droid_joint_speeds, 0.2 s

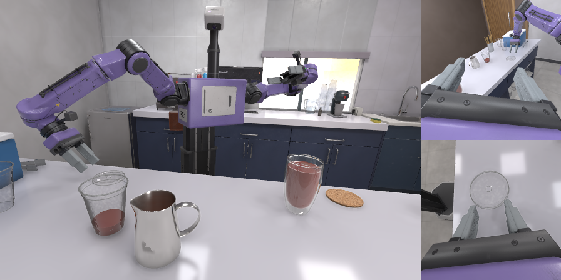R joints 129 32 -65 83 96 -112 59, 333 -595 991, 32 56 -77, 87 -50 0, 50. L joints 147 82 51 127 10 -46 99, 406 117 1283, 15 -99 -7, -91 -11 -40, 94. Torso joints 774. Camera 1051 -540 1259, -85 45 -28, 46 89 3

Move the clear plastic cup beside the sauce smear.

[-0.14, 0.04, 0.13, 0.03, 0.01, 0.15, -0.15, 0.47, 0.00, 0.00, 0.00, 0.00, 0.00, 0.00, 0.00, 0.00, 0.000]
